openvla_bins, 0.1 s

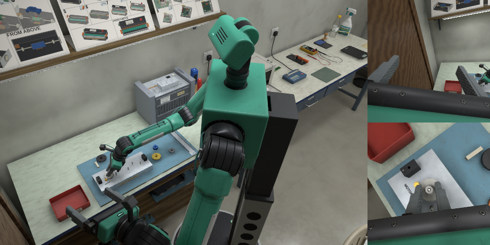R -392 257 1504, -52 70 49, -18 -65 74, 23. L -242 205 751, -81 -35 48, 56 -19 80, 110. Base. Camera 1278, 2 -75 -66

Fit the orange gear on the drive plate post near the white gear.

128 126 127 128 128 128 54 128 128 128 128 128 128 255 128 128 128
